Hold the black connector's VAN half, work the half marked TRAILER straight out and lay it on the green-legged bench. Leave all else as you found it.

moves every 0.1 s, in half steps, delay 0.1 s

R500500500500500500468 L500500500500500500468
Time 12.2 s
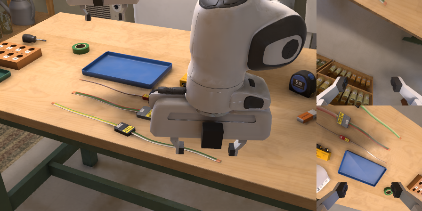C532 R456603534498599490400498500080e562497552 L515617399493599507600507498080e626531437

R502506488499494496500 L491502515503494505500
R503514468493486491500 L480506537509486510500
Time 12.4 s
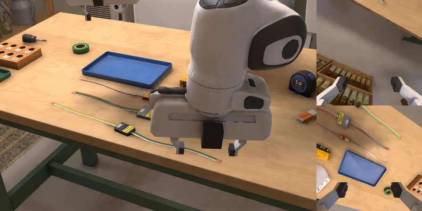C532 R456603534498599490400498499080e562497552 L515617399493599508600508499074e626531437

R505524448490476486500 L467512563513476516500
R505532432487468482500 L459516578519468521500
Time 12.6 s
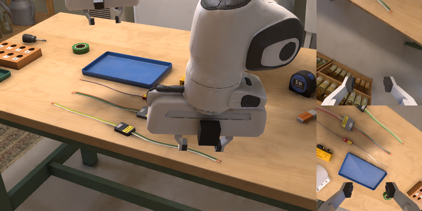C532 R457605530503599487400502492053e558496553 L512618404487599511599512506048e626531437

R509538424483464479500 L453520587525466522500
R509540424481464481500 L453522589527466523500
